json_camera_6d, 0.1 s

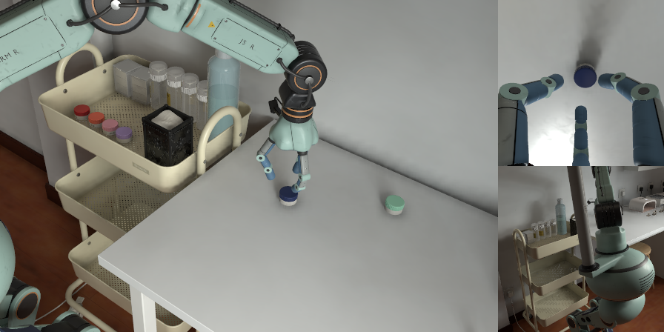R 80 20 1195, -6 78 62, 99 11 -3, 52, tips 0 -34 147, 29 17 147, -29 17 147. Base. Camera 821, 6 -78 -62
{"arm": {"position": [0.080, 0.020, 1.195], "rotation": [0.093, -0.615, 0.783, 0.994, 0.108, -0.033], "gripper": 0.052, "thumb": [0.000, -0.034, 0.147], "index": [0.029, 0.017, 0.147], "middle": [-0.029, 0.017, 0.147]}, "base": [0.000, 0.000, 0.000]}

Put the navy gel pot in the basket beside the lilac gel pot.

{"arm": {"position": [0.083, 0.031, 1.207], "rotation": [0.093, -0.615, 0.783, 0.994, 0.108, -0.032], "gripper": 0.052, "thumb": [0.000, -0.034, 0.147], "index": [0.030, 0.017, 0.147], "middle": [-0.029, 0.017, 0.147]}, "base": [0.000, 0.000, 0.000]}
